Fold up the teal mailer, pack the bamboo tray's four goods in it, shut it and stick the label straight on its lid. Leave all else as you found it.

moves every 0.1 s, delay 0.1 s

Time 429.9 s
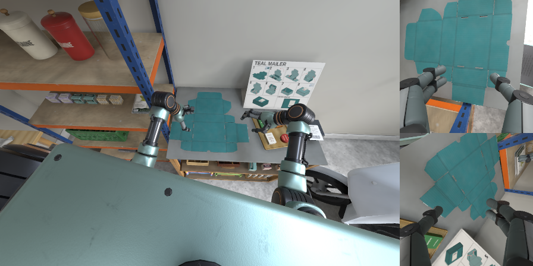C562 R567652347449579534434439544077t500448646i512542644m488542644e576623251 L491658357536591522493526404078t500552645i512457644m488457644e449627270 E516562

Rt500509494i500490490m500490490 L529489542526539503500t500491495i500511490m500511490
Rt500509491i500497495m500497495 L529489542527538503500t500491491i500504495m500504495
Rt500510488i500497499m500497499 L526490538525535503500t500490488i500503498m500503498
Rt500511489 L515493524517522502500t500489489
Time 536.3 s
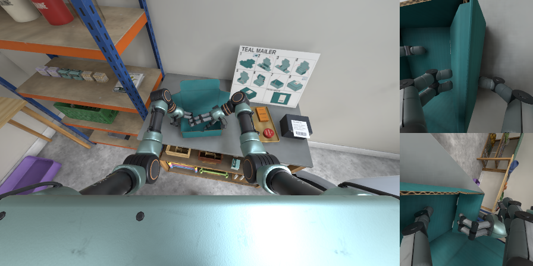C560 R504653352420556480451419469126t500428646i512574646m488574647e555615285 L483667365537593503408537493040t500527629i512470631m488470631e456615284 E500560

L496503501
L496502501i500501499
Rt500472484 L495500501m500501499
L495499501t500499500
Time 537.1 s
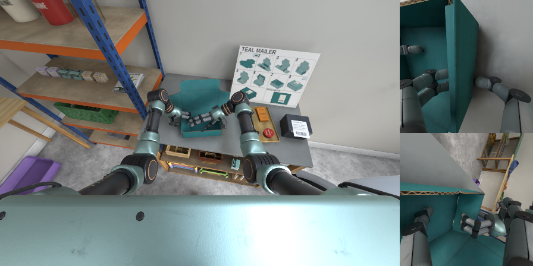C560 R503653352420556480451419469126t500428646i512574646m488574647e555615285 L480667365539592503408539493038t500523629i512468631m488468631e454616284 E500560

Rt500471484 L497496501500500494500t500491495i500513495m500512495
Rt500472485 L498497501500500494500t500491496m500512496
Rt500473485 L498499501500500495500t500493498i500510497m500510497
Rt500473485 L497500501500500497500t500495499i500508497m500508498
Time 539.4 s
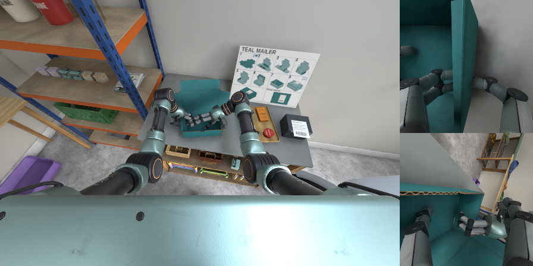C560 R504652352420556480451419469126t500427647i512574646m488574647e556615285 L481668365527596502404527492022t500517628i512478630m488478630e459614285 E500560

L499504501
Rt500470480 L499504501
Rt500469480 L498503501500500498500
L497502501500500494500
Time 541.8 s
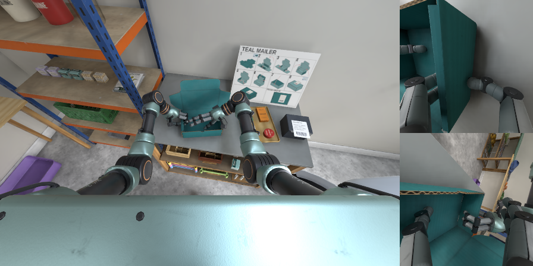C560 R504653352420557480450419469126t500428646i512574646m488574647e556615285 L479668364548588504413548493008t500510625i512484631m488484630e450617283 E500560

L503492498521501498500t500492496
L503492498521501498500
L503492498520501498500i500507495m500508495
L503491498520501498500
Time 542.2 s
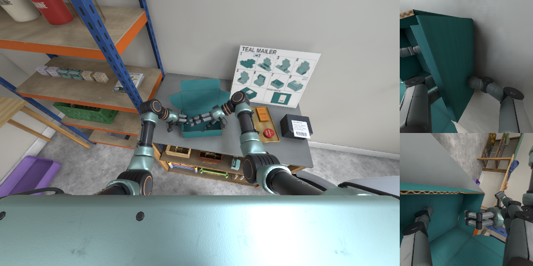C560 R504653352420557480450419469126t500428646i512574646m488574647e556615285 L480666364549583527413549507009t500511628i512485631m488485631e451623269 E500560

L503491498521500498500
L504492499520500498500
L504496499516501498500
L504502499512501499500
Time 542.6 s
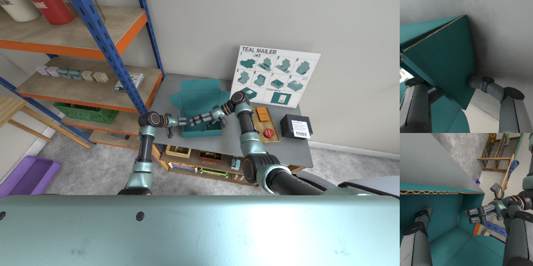C560 R504653352420557480450419469126t500428646i512574646m488574647e556615285 L480664364550572549413546521010t500512628i512485631m488485631e452627257 E500560

L503509500
L503513499
Rt500474485 L503513498
L503512498t500493498i500508497
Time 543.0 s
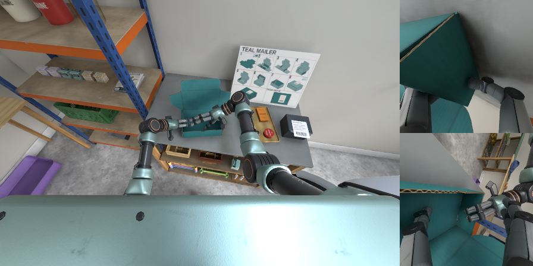C560 R504653353420557481450419468126t500426646i512574646m488574647e556615285 L480665365550565557414543526009t500510625i512484630m488484631e451628253 E500560

hold
hold
hold
L503504498
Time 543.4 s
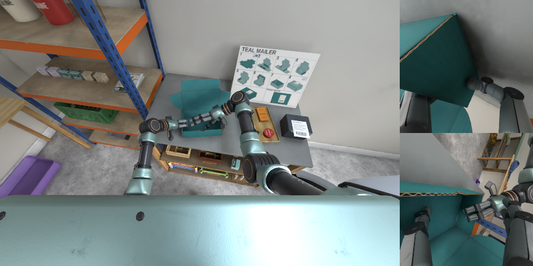C560 R504652353420557481451419467126t500426646i512574646m488574647e556615286 L480665365550565557414543526009t500510624i512484631m488484631e451628254 E500560

L503502498t500495501i500507497m500508495
Rt500474484 L503515499t500496501i500506497m500507496
L504529499500500499500t500497501i500505497m500506496
L503530498t500498503m500505497
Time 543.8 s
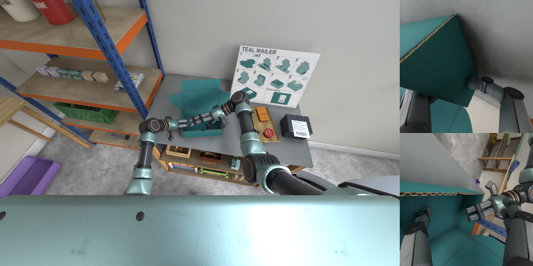C560 R504652353420557481450419468126t500426646i512574646m488574647e556615285 L480665365550565557414544526009t500510624i512484631m488484631e451628253 E500560

L503526497t500499504
L503512497i500506498
L503499498m500505498
L503496499
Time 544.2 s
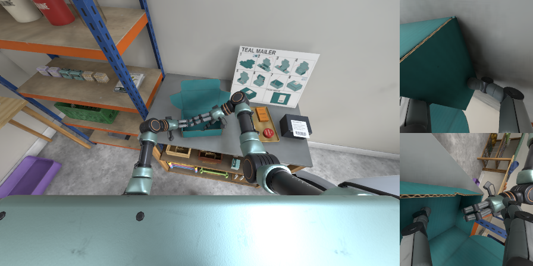C560 R503652353420556481451419467126t500424645i512574646m488574647e556615286 L480666366550567555414545525010t500510625i512483630m488483631e451628255 E500560

hold
Lt500496499i500504498m500504498
Rt500475485 Li500503498
Lt500497499i500502499m500503499
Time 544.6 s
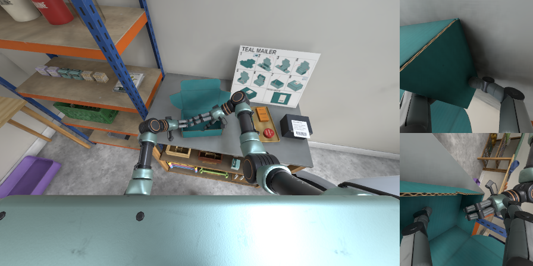C560 R504652352420557481450419468126t500426646i512574646m488574647e556615285 L480665364550566556414544526011t500512628i512484631m488484631e452628253 E500560

L502498502498499501500t500499499i500501499m500501499
Rt500475486 L502497502495497502500t500501500i500499500m500499500
L501497503493496503500t500502500i500498500m500497500
Rt500476486 L500497502491496505500t500503500i500496500m500496500
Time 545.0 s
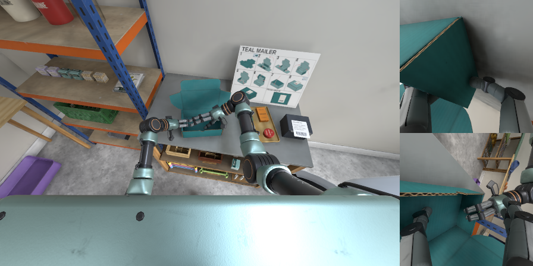C560 R504652352420557481451419468126t500426645i512574646m488574647e556615285 L480664364548568555413543523013t500514628i512484631m488484631e453628253 E500560

Rt500476486 L500489501485497505500t500504500i500495500m500495500
R501512497 L501479499477499503500t500508501i500495500m500495500
R501497497t500476487 L501470498473501498500t500507501
R501480497 L498466496472502494500m500498499
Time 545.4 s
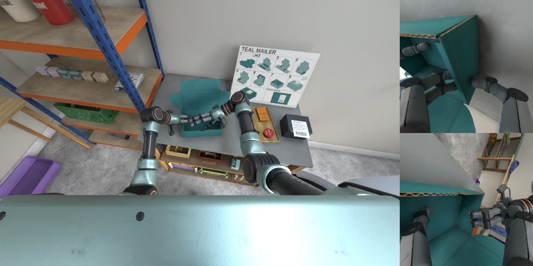C560 R504652352420557481451419468126t500426645i512574646m488574647e556615285 L480659364542581540410542510022t500518628i512479631m488479631e456625263 E500560

R502466498t500482489 L489461494476501491500t500503501
R503459498499500501500t500504503 L478461491482499490500
R510462499499503499500t500517510 L464465490489496490500t500501500
R520468502498506497500t500519511 L458470492494494490500
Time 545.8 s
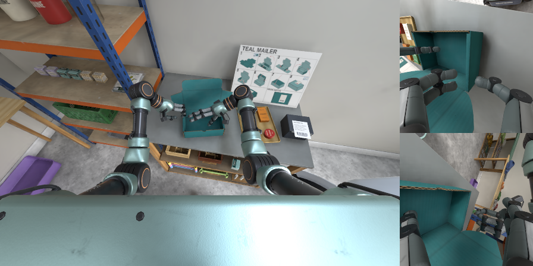C560 R504641350419555479451418470126t500405634i512574646m488574647e555616282 L476644359552585511415553494029t500523630i512477631m488477630e446619276 E500560

R533480506497510495500 L472483495
R542489509496512493500 L491494498500499498500
R547493510495514492500
R547492510496514492500
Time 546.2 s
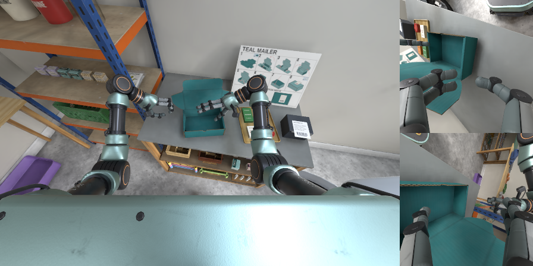C560 R518631354422561488442421480126t500424645i512574646m488574647e565616284 L465636358559580510421560487029t500524629i512477631m488477630e432618278 E500560

R545492509496514492500t500501500 L500500499
R541492508496513492500
R525495504498507495500
hold
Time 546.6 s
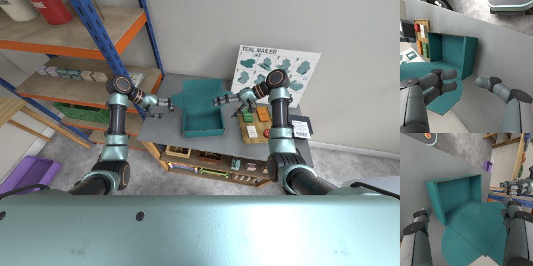C560 R537628358428570500430428499126t500425645i512574646m488574647e577615284 L465636358559580510421560487029t500524629i512477631m488477630e431618277 E500560

R500500499500500500500
hold
hold
R500500499
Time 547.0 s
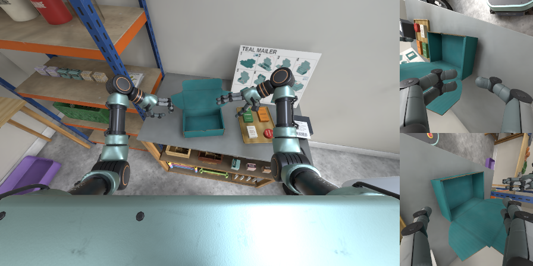C560 R539628359429571501429429500126t500425645i512574646m488574647e579614284 L465636358559580510421560487029t500524629i512477631m488477630e431618277 E500560

L500499498
L500499497
hold
hold
hold
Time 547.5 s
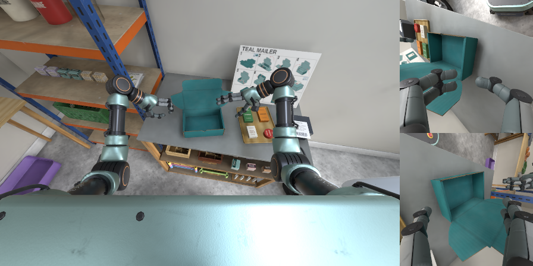C560 R539628359429571500429429500126t500425645i512574646m488574647e579614284 L465636357559580510421560487029t500524629i512477631m488477630e431618277 E500560

Lt500501501i500499501m500499501
Lt500508508i500491507m500492508
Lt500523516i500474516m500475516
Lt500540516i500461516m500461516
Lt500539509i500458508m500458508
Lt500526502
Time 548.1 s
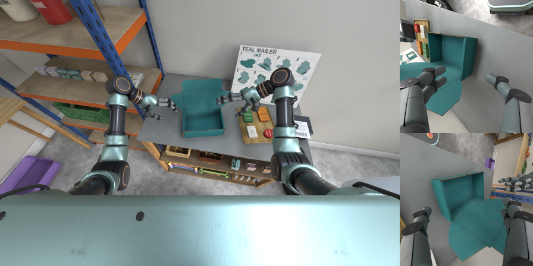C560 R539628359429571500429429500126t500425645i512574646m488574647e579614284 L465636357559580510421560487088t500553647i512447648m488447648e431618277 E500560

Lt500516498i500486498m500486498
Lm500495499
hold
R506500501500500498500t500506500i500493500m500494499 L497498494499498500500t500494500i500506500m500506500
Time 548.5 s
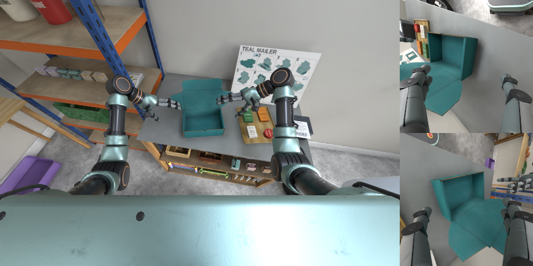C560 R539628359429571500429429500126t500425645i512574646m488574647e579614284 L465636357559580510421560487126t500574646i512427647m488426646e431618277 E500560

R526505509502501490500t500512500i500487500m500488499 L489495478498491500500t500487500i500512500m500512500
R544509516504501484500t500512500i500488500m500489499 L483492463497486500500i500512500m500512500
R552510518505500481500t500510500i500489500m500489500 L480491456497484500500t500491500i500511500m500511500
R552510517504500480500t500507500i500488500m500488500 L480490456497483499500t500493500i500511500m500511500
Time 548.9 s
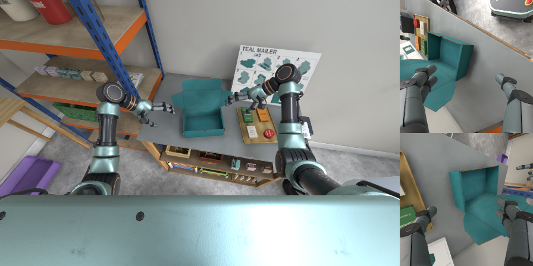C560 R552631364441581504419441498108t500437646i512561647m488562646e582612286 L460634347557581516424559474107t500563646i512439647m488438647e424620268 E500560

R552511518504500480500t500506500i500488500m500488500 L479490457496483499500i500511500m500511500
R549510518504500481500t500505500i500488500m500488500 L481491460496485499500t500495500i500511500m500511500
R540508514504501485500t500506500i500489500m500489500 L485493468497488499500t500494500i500511500m500511500
R531507511503501488500t500507500i500495500m500495500 L488494474497490499500t500493500i500511500m500512500
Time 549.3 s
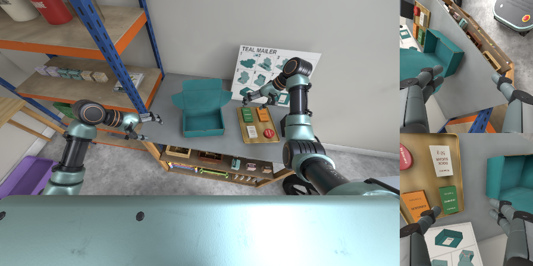C560 R574636373465593508406466496087t500444646i512548647m488548647e587606292 L452630330552581525433558454088t500556646i512451647m488451647e401615247 E500560

R529506510503500488500t500508500i500496500m500495500 L489495476497491500500t500492500i500512500m500512500
R533507512503500487500t500509500i500498500 L492496482498493500500t500491500i500505500m500505500
R543510515504500484500t500499500i500497500m500497500 L497497490t500491500i500505500m500505500
R537508513504500486500t500507500i500491500m500491500 L500499497t500491500i500503500
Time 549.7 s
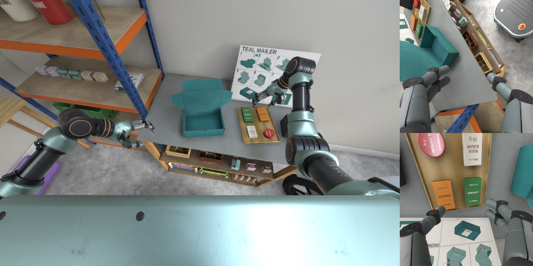C560 R589640378483598513401484495073t500453646i512543647m488543647e589603294 L448628322549582529439556444068t500547646i512462647m488462647e381596237 E500560

R519504506502500492500t500503500i500499500m500499500 Lt500491500
Ri500501500m500501500 Lt500497499i500506499m500506499
Rt500502500 Lt500498500i500501500m500501500
Lt500495499i500504499m500504499
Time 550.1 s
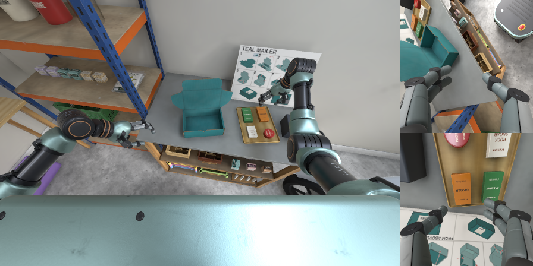C560 R596642381493599515400494494068t500456646i512540647m488540647e589601295 L448628321550582529439556444056t500539646i512466646m488466646e379594236 E500560

Lt500498500i500498500m500498500
R500503499t500503500i500498500m500498500
R501519499t500504499i500497500m500497500
R502536499t500503500i500498500
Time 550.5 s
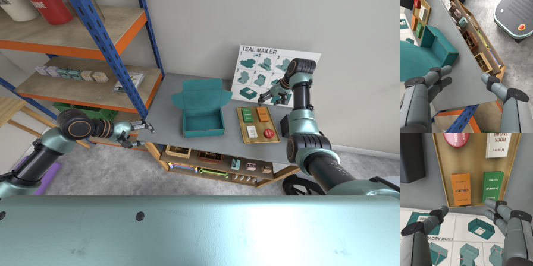C560 R596643381493599515400494494066t500458646i512541647m488541647e589602295 L448628321550582529439556444054t500536646i512465646m488465646e379594237 E500560

R503542499t500505500i500496500m500496500
R503540499t500499500i500499500m500499500
R501532499t500499500
R500525498i500501500m500501500
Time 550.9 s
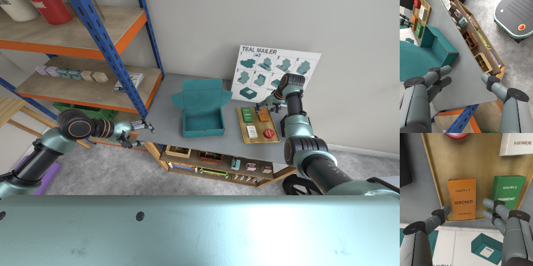C560 R597661381493599515400494494060t500461646i512538647m488538647e588603294 L448628321550582529439556444055t500537646i512465646m488465646e379594237 E500560

R500512499
R500503499
hold
hold
Rt500505500i500495500m500495500
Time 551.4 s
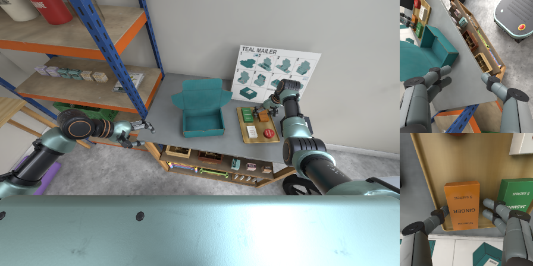C560 R597666381494599515400494494062t500460646i512539647m488539647e587604294 L448628321550582529439556444055t500537646i512465646m488465646e379594237 E500560

hold
Rt500505500i500495500m500495500
Rt500505500i500495500m500495500
Rt500505500i500495500m500495500
Rt500505500i500495500m500495500
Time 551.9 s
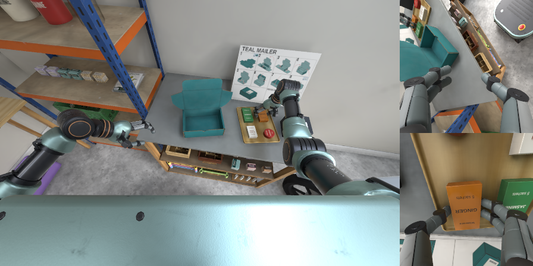C560 R597666381494599515400494494051t500465646i512533647m488533647e587604294 L448628321550582529439556444055t500537646i512465646m488465646e379594237 E500560

Rt500502500i500499500m500499500
Rt500505499i500497499m500497499
Rt500508498i500495499m500495499
Rt500510497i500493498m500493498
Rt500509498
Rt500509498i500492499m500492499
hold
Ri500493499
R500491499
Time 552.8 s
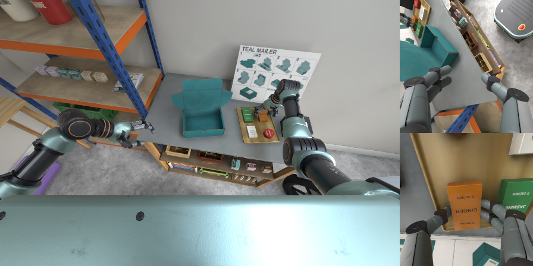C560 R597666381493599515400494494047t500467645i512531647m488532647e587604294 L448628321550582529439556444055t500537646i512465646m488465646e379594237 E500560

R500476499
R501466499
R501462499
R501463496500502500500
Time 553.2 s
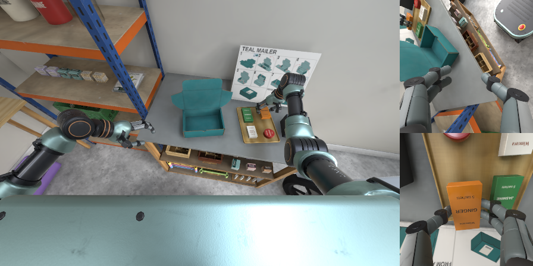C560 R597656381493599515400494494047t500467645i512531647m488532647e588604293 L448628321550582529439556444055t500537646i512465646m488465646e379594237 E500560

R503463491500504500500
R507471478500508501500
R511485462500514501500
R511495462499514500500
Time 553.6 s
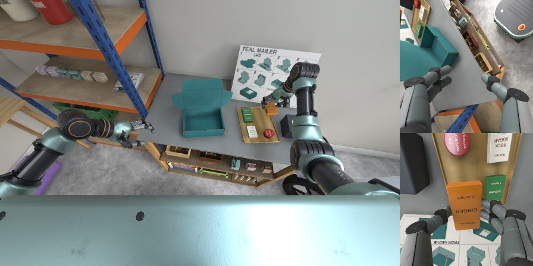C560 R599642375495598516400494503047t500467645i512531647m488532647e592605290 L448628321550582529439556444055t500537646i512465646m488465646e380594236 E500560

R506498478499508500500
hold
hold
hold
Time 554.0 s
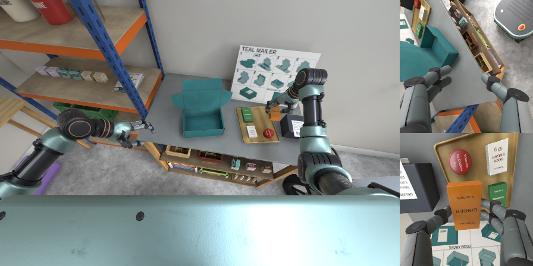C560 R601642367496599516401494514047t500467645i512531647m488532647e597609282 L448628322549582529439556444055t500537646i512465646m488465646e379594237 E500560

hold
B499501501
B493505511
B482511528
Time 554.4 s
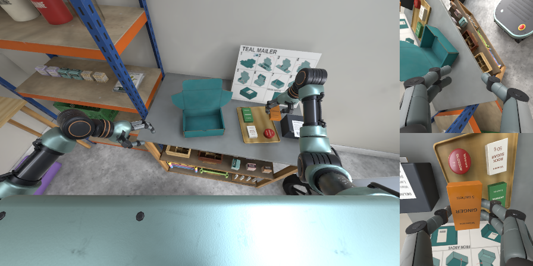C560 R601642367496599516401494514047t500467645i512531647m488532647e597609282 L448628321549582529439556444055t500537646i512465646m488465646e379594237 E500560

B471516546
L495498494 B465519554
B464520554
B471517545
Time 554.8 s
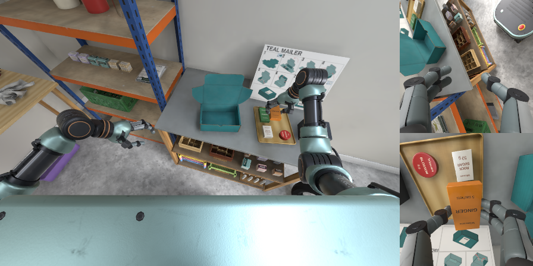C560 R601641367496599516401494514047t500467645i512531647m488532647e601609282 L448628321550582529439556444055t500537646i512465646m488465646e381593241 E500560

B483509527
R504504504
hold
hold
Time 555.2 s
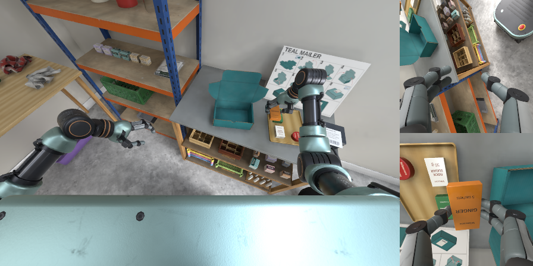C560 R602642368497599516401494514047t500467645i512531647m488532647e598609284 L448628322550582529439557444055t500537646i512465646m488465646e380595238 E500560

hold
hold
hold
hold
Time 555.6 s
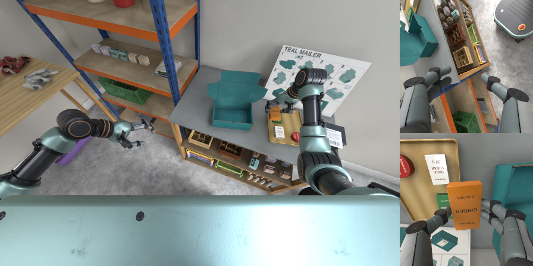C560 R601642367496599516401494514047t500467645i512531647m488532647e598609282 L448628321550582529439556444055t500537646i512465646m488465646e380594237 E500560

hold
hold
hold
R476499503
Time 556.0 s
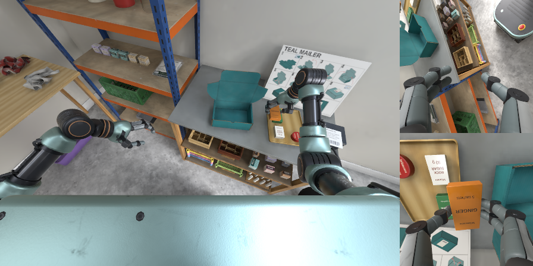C560 R601642367496599516401494514047t500467645i512531647m488532647e597609282 L448628321549582529439556444055t500537646i512465646m488465646e379594237 E500560

R452500508500500501500
R441500511501500502500
R442499511501499502500
R442500510500499502500
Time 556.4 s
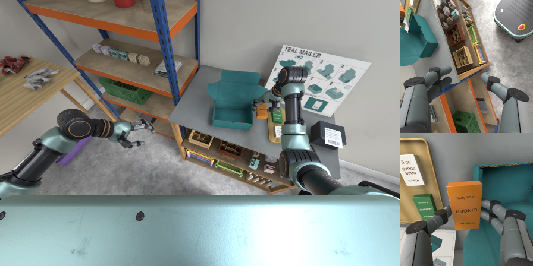C560 R582642371495598517401492514047t500467645i512531647m488532647e585611286 L448628321550582529439556444055t500537646i512465646m488465646e380594237 E500560

R443500510500500502500
R444500511501500502500
R443501511501499502500
R446504510
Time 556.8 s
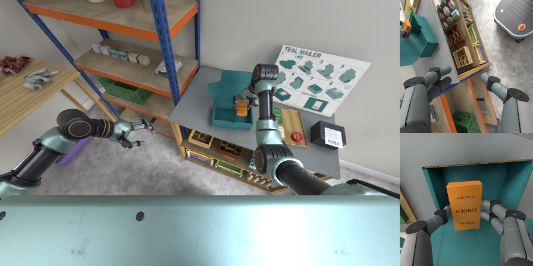C560 R557643376492598517401489513047t500467645i512531647m488532647e565611290 L448628321550582529439556444055t500537646i512465646m488465646e379594237 E500560

R452509508500500502500
R470522505
R490533501
R500538499
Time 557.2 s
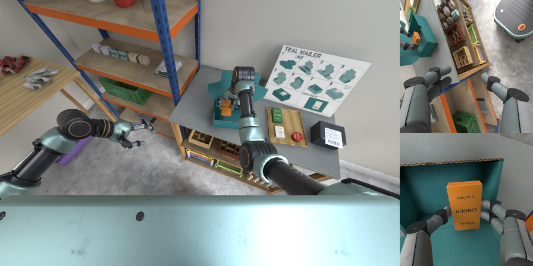C560 R541650379490598516402488513047t500467645i512531647m488532647e553609292 L448628321550582529439556444055t500537646i512465646m488465646e380594237 E500560

R501536499
R500529499
R499519499
R499509499
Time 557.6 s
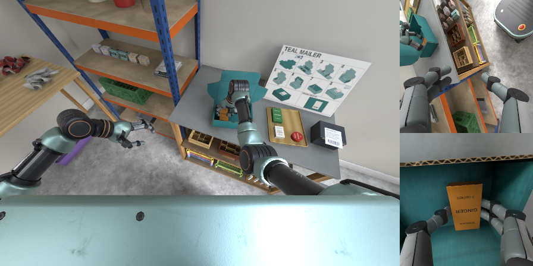C560 R540664379490598516402488513047t500467645i512531647m488532647e553610290 L448628321550582529439556444055t500537646i512465646m488465646e379594237 E500560

hold
R501500499
hold
Rt500507499i500494499m500494499
Rt500502500i500498500m500498500
Rt500499500i500501500m500501500
Rt500498500i500502500m500502500
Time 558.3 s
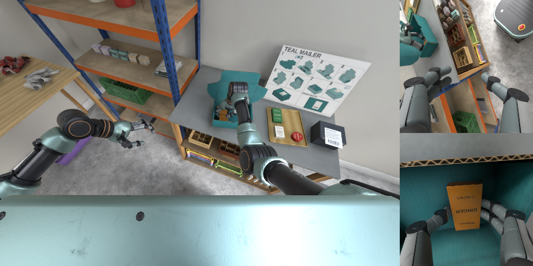C560 R540666379490598517402488513047t500467645i512532647m488532647e553610290 L448628322550582529439556444055t500537646i512465646m488465646e380594237 E500560

Rt500496500i500503500m500503500
Rt500495500i500504500m500504500
Rt500494500i500504500
Ri500504500
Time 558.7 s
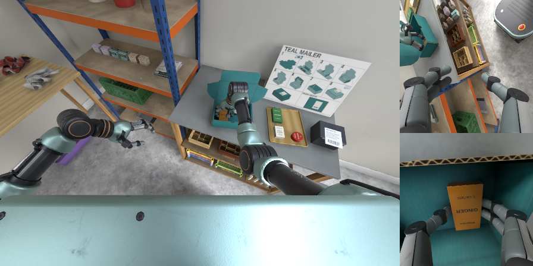C560 R540666379490598517402488512052t500466645i512534647m488535647e553610290 L448628322550582529439556444055t500537646i512465646m488465646e380594237 E500560

Rt500495501
Rt500495501i500503500
Ri500503499
Rt500495500
R501497499t500495500
R502481499
